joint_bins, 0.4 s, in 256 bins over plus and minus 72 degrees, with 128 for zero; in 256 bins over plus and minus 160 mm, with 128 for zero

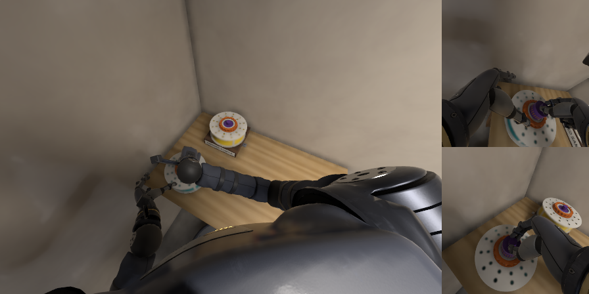R joints 17 8 -57 113 -18 -92 90, 444 32 140, 18 33 -92, 89 -46 1, 15, tips 15 33 124, 23 63 125, 7 63 124, -10 43 56, -22 42 51. L joints -30 20 -29 136 -42 -54 122, 378 127 173, 65 -53 -54, -60 -80 7, 96, tips 15 12 123, 24 -106 124, 6 -106 125, -10 -40 66, -21 -39 59. Torso joints 877. Base. Head -20 57. Camera 115 -24 715, 51 -19 -84, -34 -94 0

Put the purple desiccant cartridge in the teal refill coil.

126 130 126 120 126 138 134 1 128 128 128 128 128 128 128 128 128 128 128 128 128 128 128 128 128 128 128 128 128 128 255 128 128 128 128 128 128 128 128 128 128 128 128 128 128 128 128 128 128 128 128 128
